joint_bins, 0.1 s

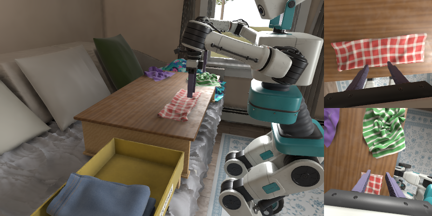R joints 113 54 -99 108 -74 96 -38, 425 -254 880, 0 0 -100, -100 -2 0, 55. L joints 108 15 -100 100 106 -82 85, 404 12 823, 0 0 -100, 6 -100 0, 70. Torso joints 203. Base. Camera 193 1060 1184, 30 -87 -39, -94 -33 2

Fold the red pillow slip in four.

127 126 128 129 128 126 130 110 130 133 127 132 129 127 139 130 128 128 128 128
